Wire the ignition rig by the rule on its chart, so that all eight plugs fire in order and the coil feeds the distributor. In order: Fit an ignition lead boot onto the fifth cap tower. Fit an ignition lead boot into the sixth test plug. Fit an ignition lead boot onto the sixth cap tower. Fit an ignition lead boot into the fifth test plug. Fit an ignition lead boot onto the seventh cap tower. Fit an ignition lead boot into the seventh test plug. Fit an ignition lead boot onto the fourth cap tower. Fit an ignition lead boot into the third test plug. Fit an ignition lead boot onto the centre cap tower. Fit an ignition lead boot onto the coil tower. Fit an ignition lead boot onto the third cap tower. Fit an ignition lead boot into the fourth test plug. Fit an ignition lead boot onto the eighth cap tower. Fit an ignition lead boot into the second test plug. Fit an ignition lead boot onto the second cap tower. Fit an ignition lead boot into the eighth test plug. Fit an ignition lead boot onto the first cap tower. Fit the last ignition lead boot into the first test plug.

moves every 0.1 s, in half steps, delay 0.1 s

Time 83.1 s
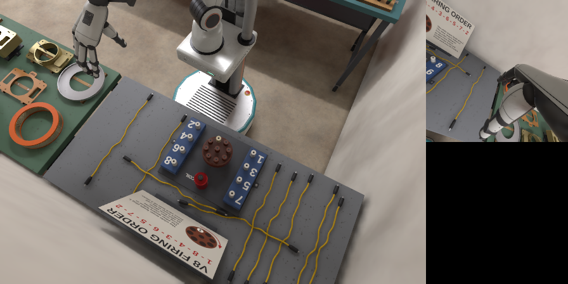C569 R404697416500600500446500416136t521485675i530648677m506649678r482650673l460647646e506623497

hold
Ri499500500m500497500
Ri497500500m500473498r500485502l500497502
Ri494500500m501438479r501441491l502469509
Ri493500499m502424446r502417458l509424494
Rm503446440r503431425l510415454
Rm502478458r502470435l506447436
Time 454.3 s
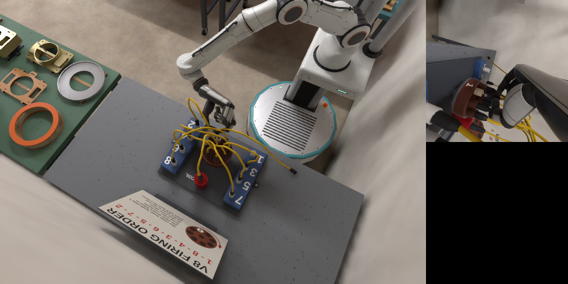C569 R508741357494541409600499493001t526550654i526581656m509564589r486561579l469560572e564656437

R515510489
R509506490
R508504491
R505502491500500497500
R500502497498500490500t501508497i501493497
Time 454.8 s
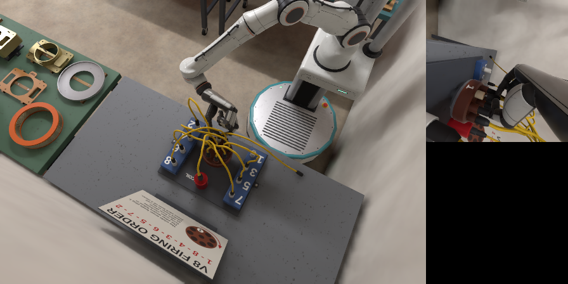C569 R511743354494541409600499493002t526549654i526581656m509564589r486561579l469560572e564655436

R492502503496500480500t502510496i502491496
R488502508495500476500t502512495i502490495
R488504508495500476500t503513494i502489494
R495504506495500485500t503514493i502487493
Rt503516492i503486492
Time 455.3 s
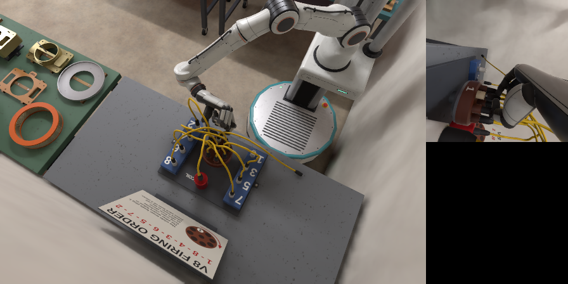C569 R508744355501539408598481493001t525550654i526580656m509564589r486561579l469560572e559665436

R503502500499500499500i503486493
hold
hold
hold
hold
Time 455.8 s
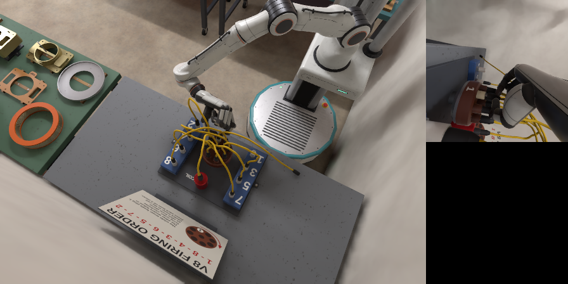C569 R508743355502538408598480493001t525550654i527580656m509564589r486561579l469560572e559667436

hold
R501506501500500497500
R501512501500500494500
R500518503498500493500
R500520503498500493500
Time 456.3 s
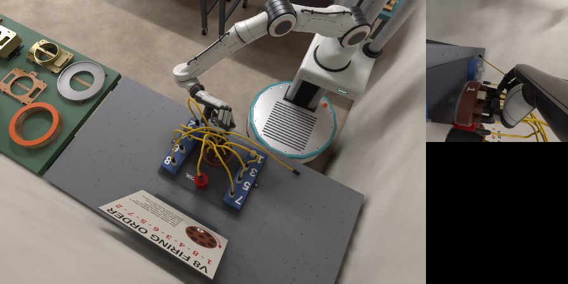C569 R508744355502538407597478493000t525550654i527580656m509564589r486561579l469560572e558668436

R501520501
R503516500t502515493i502485492
R503518500
hold
hold
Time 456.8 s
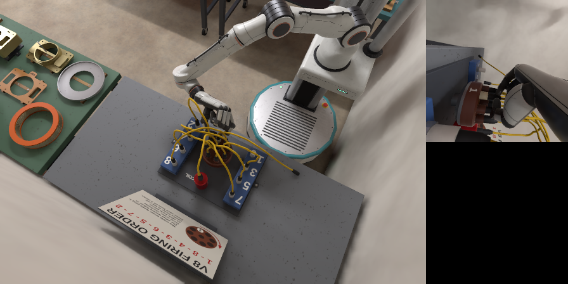C569 R507746355503537407597476493000t523552654i526582656m509564589r486561579l469560572e557671436

hold
hold
R504506498
R504500498
R504496498
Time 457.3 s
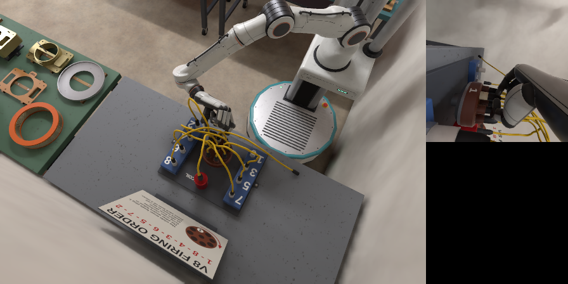C569 R508745355503538407597475493000t523551654i526581656m509564589r486561579l469560572e557670436

R504494498
hold
hold
R503496500t501511494i502489494
Rt500504498i500496498
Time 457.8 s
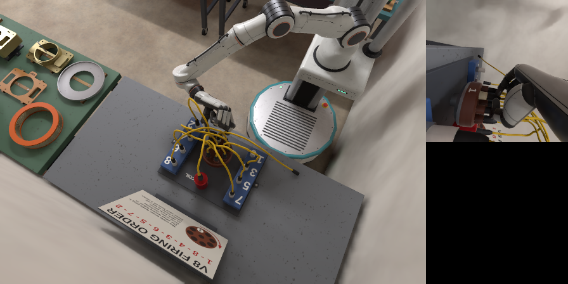C569 R508745355503537407597475493000t524551655i526581656m509564589r486561579l469560572e557670436

Rt500499500i500501500
Rt500499500
Rt500498500i500502500
Rt500497500i500502500
Rt500494501i499506500m500499503r500499502l500499502
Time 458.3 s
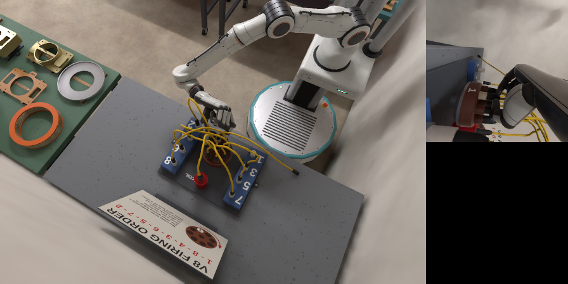C569 R508745355503537407597475493004t524548655i526583656m509564589r486561579l469560572e557670436

Rt500494501i499508500m500499508
Rt500494500i499505500m500497510r500497509l501497507
Rm500499510r500498506l502496506
Rm500500508l501498507
R501500501r500498505l501499505
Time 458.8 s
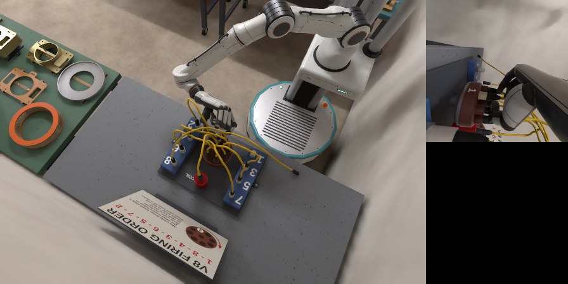C569 R508745355503537407597475493012t525542654i525590656m509562602r486558587l470555580e557670436

Rt499499501l500501504
Rm499500501r500499504l501500503
R502498504r500501502
R503496514m500500501r500501502
R504494528
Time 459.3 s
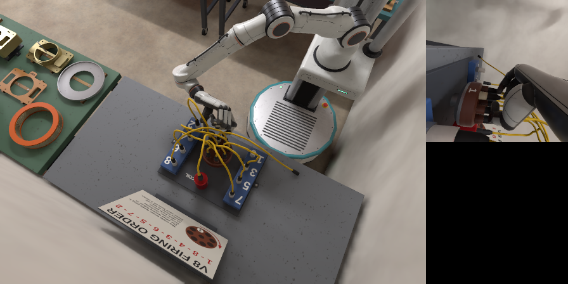C569 R508745356503537407597475493013t524542655i525590656m509562605r486557593l470555585e557670437

R507486555t500501500
R511478575500504497500i499501500
R523470570501516490500
R538468551502528480500i500501500
R549468526503536479500
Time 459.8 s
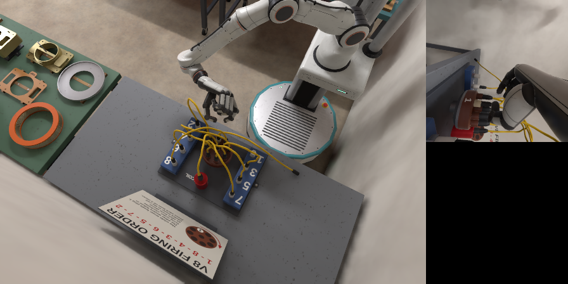C569 R510740371497538407594470484013t524542655i524591656m509562605r486557593l470555585e560661444

R555470502508540480500
R562472483511538483500
R568474467513536485500
R574474454518534489500
R578476444521534492500
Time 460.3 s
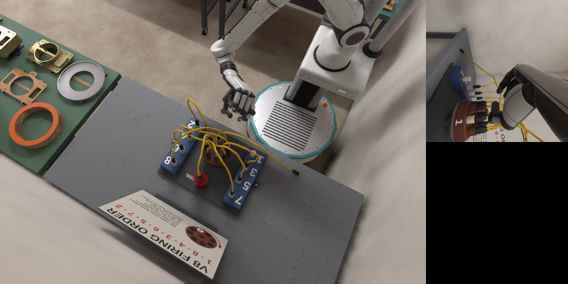C569 R525734368470549418575459448013t524543655i525591656m509562605r486557593l470555585e578635447

R583480432524536495500
R583488427524536497500
R577494427523532499500
R570498429521530500500
R568500432520530499500
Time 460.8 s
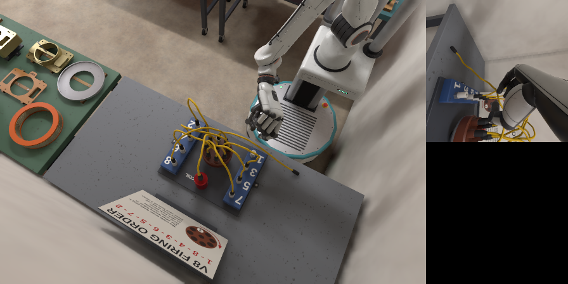C569 R545732351448566446551473418013t524543655i525591656m509562605r486557593l470555585e611616443

R566500436517530496500
R565502440514530494500
R564504450509526490500
R560508458506524487500
R554510465505522486500
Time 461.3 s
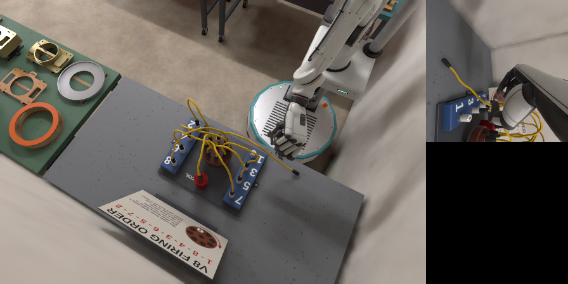C569 R561735338441576473524485404013t524543655i525591656m509562605r486557593l470555585e628612443

R548514471504520484500
R543516477504520484500
R541520478502520483500
R539520481502520483500
R536524484503520481500
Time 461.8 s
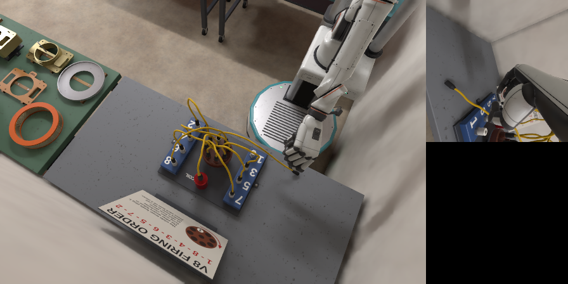C569 R574741333449586489501488401013t524543655i525591656m509562605r486557593l470555585e631612438

R536526484502520480500
R536532490503520479500
R536534490505520480500
R538544491506520478500
R539560493506520478500
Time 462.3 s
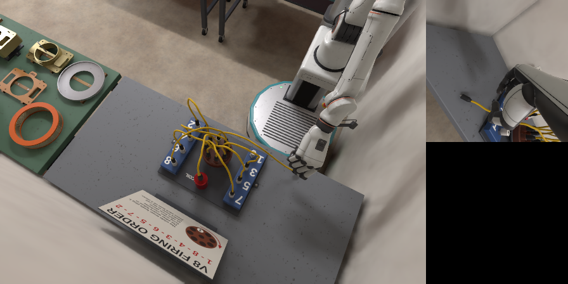C569 R585751330465594502480494402013t524543655i525591656m509562605r486557593l470555585e630614430

R534572496505518480500
R516572501
R502562504500502497500
R497544503499500499500
R497526503
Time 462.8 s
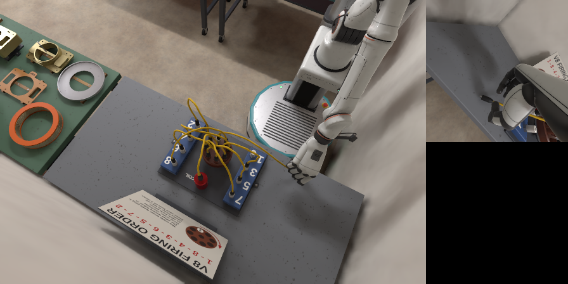C569 R590770330477597509470501405013t524543655i525591656m509562605r486557593l470555585e627622414

hold
hold
hold
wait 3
R497498503
hold
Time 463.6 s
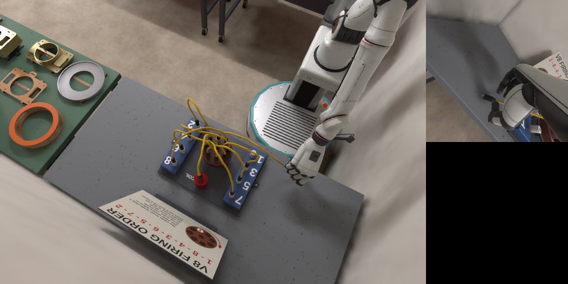C569 R590772330477597508470501405013t524543655i525591656m509562605r486557593l470555585e626622413

R497500503
hold
R499498501
hold
R499506501
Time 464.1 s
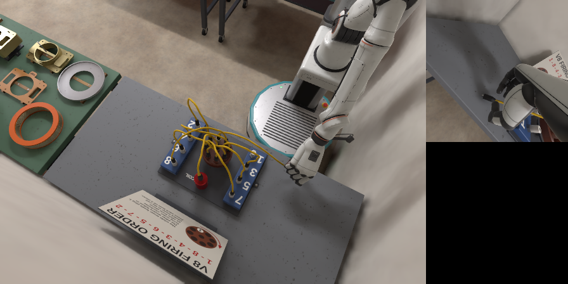C569 R590772330477597508470501405013t524543655i525591656m509562605r486557593l470555585e626622413

R497516503500502500500
R497524503
R497526503500502500500
R499522504
R499514504
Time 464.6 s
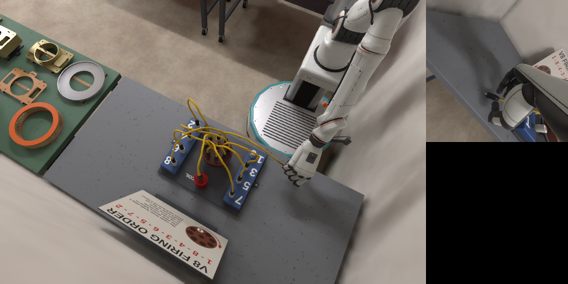C569 R589778330477597509468501405013t524543655i525591656m509562605r486557593l470555585e625625408

R499506501
hold
R500500503
Rt500501500i500499500
Rt500505500i500495500
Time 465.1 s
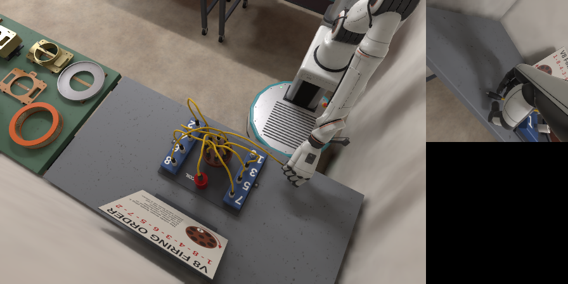C569 R589779330477597509468501405012t524543655i525591656m509562605r486557593l470555585e624626408

hold
Ri500495500
Rt500502500i500495500
Rt500502500i501495500
Rt500503500i501495500
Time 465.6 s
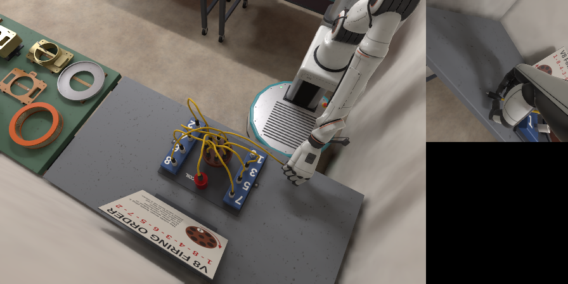C569 R589779330477597509468501405004t524548655i525584657m509562605r486557593l470555585e624626408

Rt500500499i500499499
Rt501506496i501493496m500500497r500501498l500500498
Rt502512494i502488493m500499495r500500496l501500496
Rt502515493i503486492r500500496
Rm500500495r500500496l501501496
